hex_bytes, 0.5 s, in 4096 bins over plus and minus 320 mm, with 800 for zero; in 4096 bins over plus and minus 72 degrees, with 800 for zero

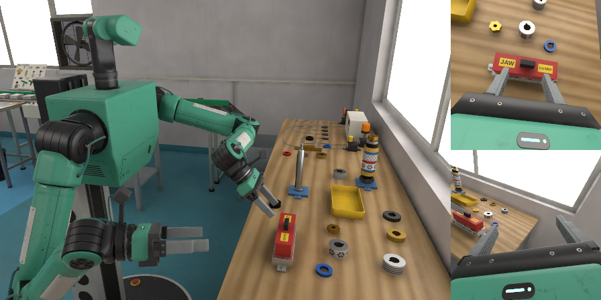R -57 381 528, 99 7 15, 17 -39 -90, 110. L 134 511 860, 66 73 -19, -27 0 -96, 62. Base. Camera 1467, -1 35 94, 100 1 0

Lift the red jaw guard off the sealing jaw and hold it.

80080080080080080000080F81B95A8067FF7FB6ED800800800
